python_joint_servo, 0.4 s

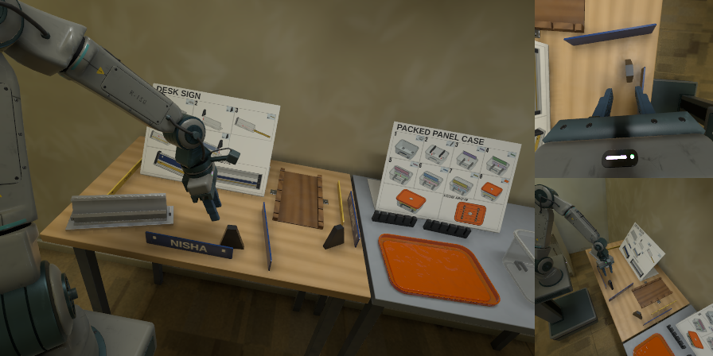R joints -40 31 -66 126 21 32 44, 445 -172 967, 5 -33 -94, -99 -15 0, 40. Torso joints 521. Camera -141 -299 1496, 82 2 -57, 12 -98 14
arm.servo_j([-0.693, 0.536, -1.155, 2.194, 0.364, 0.564, 0.762])
arm.gripper.move(0.040)
torso.move(0.521)

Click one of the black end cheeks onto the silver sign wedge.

arm.servo_j([-0.426, 0.545, -1.034, 2.148, 0.398, 0.509, 0.599])
